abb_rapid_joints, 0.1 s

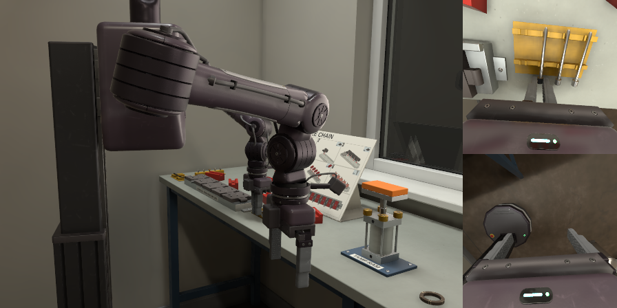R joints 104 98 -120 131 -80 -12 -61, 283 -369 138, -1 0 -100, 7 -100 0, 110. L joints 81 60 -115 101 -58 -10 -34, 411 305 25, 0 0 -100, 29 -96 0, 10. Torso joints 792. Base. Camera 31 -1068 471, 20 96 -17, 98 -21 0
T_ROB_R: MoveAbsJ [104.2,97.9,-119.7,131.1,-79.6,-11.6,-61.4], vmax, fine, tool0;
T_ROB_R: g_MoveTo 110.0;
T_ROB_L: MoveAbsJ [81.2,60.0,-115.1,101.2,-58.2,-10.4,-34.0], vmax, fine, tool0;
T_ROB_L: g_MoveTo 10.4;
Set_torso [791.8];
Set_base [0.0,0.0,0.0];

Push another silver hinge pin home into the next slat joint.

T_ROB_L: MoveAbsJ [81.8,60.4,-114.8,101.9,-59.1,-10.3,-33.7], vmax, fine, tool0;
T_ROB_L: g_MoveTo 0.4;
